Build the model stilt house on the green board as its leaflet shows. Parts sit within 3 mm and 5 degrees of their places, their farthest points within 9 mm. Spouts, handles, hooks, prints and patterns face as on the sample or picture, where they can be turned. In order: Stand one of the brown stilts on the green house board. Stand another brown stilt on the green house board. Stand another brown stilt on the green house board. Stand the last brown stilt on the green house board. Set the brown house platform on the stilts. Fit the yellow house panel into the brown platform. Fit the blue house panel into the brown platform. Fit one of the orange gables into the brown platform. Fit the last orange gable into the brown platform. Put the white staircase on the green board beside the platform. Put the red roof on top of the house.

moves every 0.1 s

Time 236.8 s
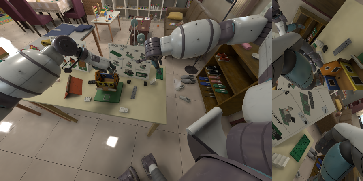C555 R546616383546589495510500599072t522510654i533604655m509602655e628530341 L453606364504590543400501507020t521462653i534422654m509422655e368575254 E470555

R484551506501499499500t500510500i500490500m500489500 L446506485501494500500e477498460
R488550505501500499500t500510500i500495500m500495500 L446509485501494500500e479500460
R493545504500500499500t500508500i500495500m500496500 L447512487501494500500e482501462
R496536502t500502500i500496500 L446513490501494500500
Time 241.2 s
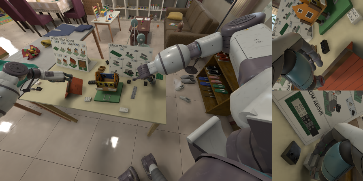C555 R541653385547588496509500600032t522533653i533585654m509585654e610543352 L366634370486587548404501472024t521464653i534420654m509420655e358580229 E470555

R491472492500489500500
R481470484500484500500e506488497
R472474476500482500500e498488502
R464480471500480500500e488492506
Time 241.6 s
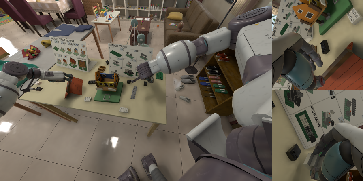C555 R532640378547588507485499599032t522533653i533585654m509585654e613539351 L366634370486587548404501472024t521464653i534420654m509420655e358580229 E470555

R460486468500481500500e481494510
R457490466500481500500e475498512
R456493465500481500500e470499514
R455494465500481500500e466501514
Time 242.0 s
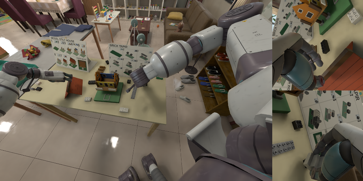C555 R513636365543588521459499591032t522533653i533585654m509585654e603537356 L366634370486587548404501472024t521464653i534420654m509420655e358580229 E470555

R456496464499482500500e464501514
R455496465499482500500e463499514
R455496466499481501500e461498512
R454495466500481501500e459499511
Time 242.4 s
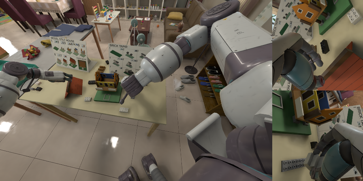C555 R495634351536588531436499577032t522533653i533585654m509585654e587537361 L366634370486587548404501472024t521464653i534420654m509420655e358580229 E470555

R454495467500481501500e459498510
R453495469499481500500e457498508
R453496471499481500500e458498506
R451495473500481501500e458495505
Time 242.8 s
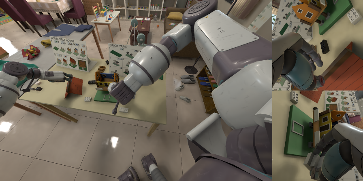C555 R474632339527588540418500557032t522533653i533585654m509585654e569537365 L366634370486587548404500472024t521464653i534420654m509420655e358580229 E470555

R451495477500481501500e461494503
R450496486499481500500e466493501
R450498496499481501500e475491500
R457506508499481501500e489494500
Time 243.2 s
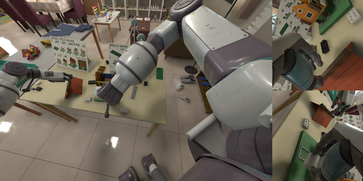C555 R453631334515588545405500533032t522533653i533585654m509585654e553534366 L366634370486587548404501472024t521464653i534420654m509420655e358580229 E470555

R467515517500481501500e500498500
R481524522500482501500e509504500
R491527522499485502500e515508500
R499523517499490501500
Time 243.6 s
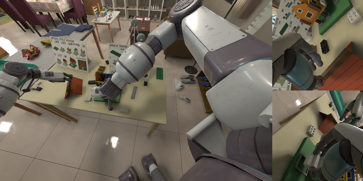C555 R445640341506588547401500512032t522533653i533585654m509585654e554534366 L366634370486587548404501472024t521464653i534420654m509420655e358580229 E470555

R501514510499495501500
R501507505
hold
hold
hold
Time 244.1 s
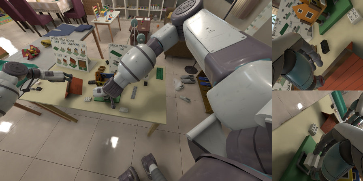C555 R445644344503588547400499507032t522533653i533585654m509585654e557536366 L366634370486587548404501472024t521464653i534420654m509420655e358580229 E470555

R499504501
R497508502500500499500
R497510502
R498508501
